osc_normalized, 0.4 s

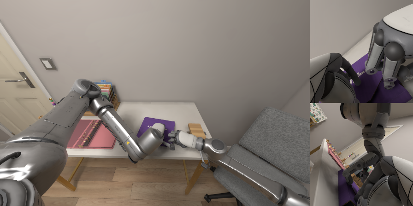R 511 23 35, 34 64 -69, -8 75 66, 0, tips 23 48 87, 19 47 133, 7 47 80, -10 43 71. L 524 78 31, 22 0 -98, -98 -1 -22, 26, tips 15 -21 121, 17 -79 123, 7 -47 80, -11 -43 71. Base. Camera 138 21 557, 79 19 -58, 24 -97 0

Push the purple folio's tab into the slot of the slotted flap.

[0.000, 0.000, 0.000, 0.000, 0.000, 0.000, 1.00, 0.000, 0.000, 0.000, 0.000, 0.000, 0.000, 0.000, 0.000, 0.000, 0.000, 0.000, 0.000, 0.029, 0.003, 0.032, 0.000, 0.000, 0.000, 0.51, 0.000, 0.000, 0.007, 0.000, 0.000, 0.000, 0.000, 0.000, 0.000, 0.000, 0.000, 0.000, 0.000, 0.000, 0.000]
